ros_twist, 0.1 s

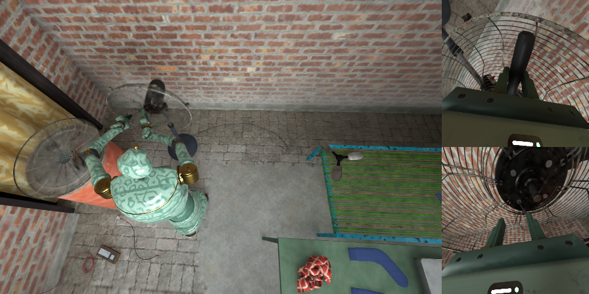R 685 95 1070, 99 9 4, 4 -2 -100, 44. L 737 272 979, 84 -15 -53, 55 33 77, 26. Base. Camera -298 -416 2359, 40 -3 -91, -17 -98 -4

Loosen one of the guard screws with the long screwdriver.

right_twist: {linear: {x: 0.000, y: 0.000, z: 0.000}, angular: {x: 0.00, y: 0.00, z: 0.00}}
right_gripper: {position: 0.044}
left_twist: {linear: {x: -0.008, y: -0.042, z: -0.080}, angular: {x: -0.45, y: 0.10, z: -0.02}}
left_gripper: {position: 0.001}
cmd_vel: {linear: {x: 0.000, y: 0.000}, angular: {z: 0.00}}
